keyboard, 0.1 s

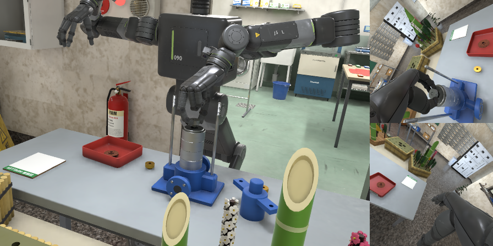R -377 132 1249, 0 100 0, -50 0 -87, 96, tips 15 -12 123, 21 106 124, 4 106 125, -13 107 122, -28 104 102. L 44 255 807, 8 99 -14, 88 0 47, 17, tips 16 -31 124, 24 -62 125, 6 -63 125, -10 -42 56, -22 -42 51. Base. Camera 455, 2 31 95, 100 -7 0

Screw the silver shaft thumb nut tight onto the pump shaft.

L> a1 e8 x15
